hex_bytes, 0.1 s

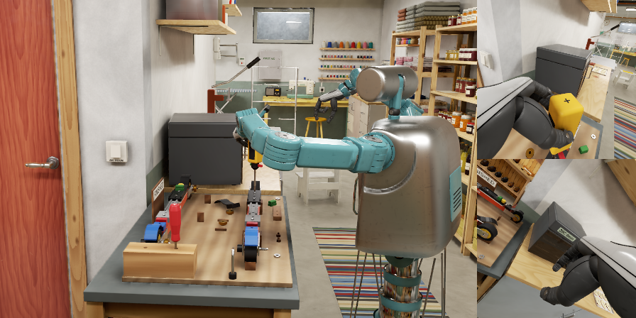R 365 277 2135, -17 98 6, -93 -18 31, 21, tips 15 22 125, 15 72 126, 6 44 74. L 60 329 1781, 50 66 57, 74 2 -67, 37, tips 15 -18 125, 23 -70 125, 7 -69 126. Base. Camera 1495, 0 21 98, 100 -1 0

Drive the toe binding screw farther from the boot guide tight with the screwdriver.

800800800800800800C68800800800800800800800800800800800800800800800C66800800800800800800800800800800800800
